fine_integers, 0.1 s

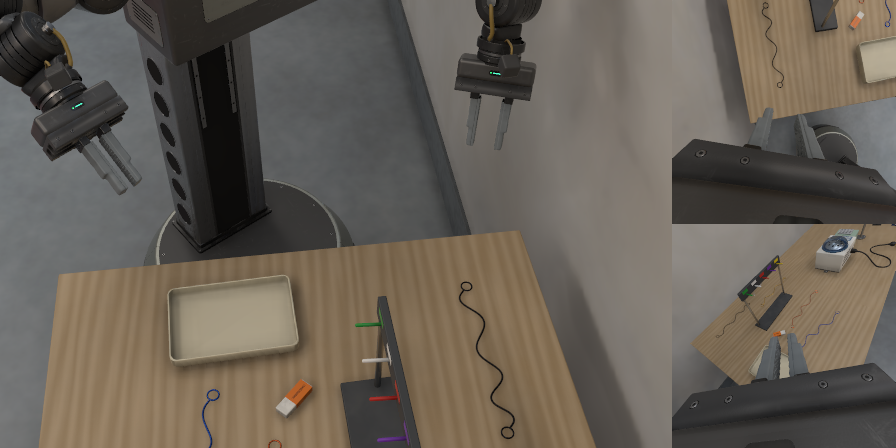R 458 -433 347, 83 10 -54, 14 -99 3, 12. L 629 70 244, 27 -34 -90, -81 -58 -3, 31. Camera 1206 -696 1123, -51 41 -76, 63 77 0
45845,-43268,34719,-27198,-2091,-14795,1194,62925,7016,24408,25755,-13314,6018,3086

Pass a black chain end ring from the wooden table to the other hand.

45946,-44005,32514,-27205,-1951,-14461,1194,64730,5091,20191,26384,-12351,6144,3086
